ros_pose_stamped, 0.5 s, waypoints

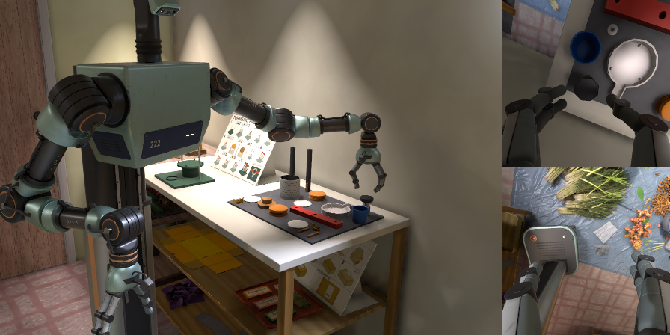R 185 -261 825, 0 -6 -100, 1 -100 6, 126, tips 0 -75 146, 12 74 147, -12 74 147. L 458 666 941, 5 -4 -100, -100 6 -6, 58, tips 0 38 145, 12 -37 146, -12 -37 146. Base. Camera 858 -841 1426, -49 83 -27, 86 51 1
right_pose: {position: {x: 0.1849, y: -0.2607, z: 0.8250}, orientation: {x: 1.000, y: 0.005, z: 0.001, w: 0.031}}
right_gripper: {position: 0.1261}
right_thumb: {thumb_x: 0.0000, thumb_y: -0.0749, thumb_z: 0.1456}
right_index: {index_x: 0.0115, index_y: 0.0737, index_z: 0.1467}
right_middle: {middle_x: -0.0115, middle_y: 0.0737, middle_z: 0.1467}
left_pose: {position: {x: 0.4580, y: 0.6657, z: 0.9406}, orientation: {x: -0.683, y: 0.730, z: -0.032, w: 0.007}}
left_gripper: {position: 0.0579}
left_thumb: {thumb_x: 0.0000, thumb_y: 0.0382, thumb_z: 0.1453}
left_index: {index_x: 0.0115, index_y: -0.0369, index_z: 0.1462}
left_middle: {middle_x: -0.0115, middle_y: -0.0367, middle_z: 0.1462}
base: {forward: 0.0000, left: 0.0000, turn_left: 0.000}

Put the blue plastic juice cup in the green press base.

right_pose: {position: {x: 0.1851, y: -0.2607, z: 0.8249}, orientation: {x: 1.000, y: 0.005, z: 0.001, w: 0.030}}
right_index: {index_x: 0.0115, index_y: 0.0736, index_z: 0.1468}
right_middle: {middle_x: -0.0115, middle_y: 0.0736, middle_z: 0.1468}
left_pose: {position: {x: 0.4579, y: 0.6649, z: 0.9448}, orientation: {x: -0.680, y: 0.733, z: -0.032, w: 0.006}}
left_gripper: {position: 0.0602}
left_thumb: {thumb_x: 0.0000, thumb_y: 0.0403, thumb_z: 0.1453}
left_index: {index_x: 0.0115, index_y: -0.0391, index_z: 0.1462}
left_middle: {middle_x: -0.0115, middle_y: -0.0394, middle_z: 0.1462}
base: {forward: -0.0001, left: 0.0000, turn_left: 0.000}
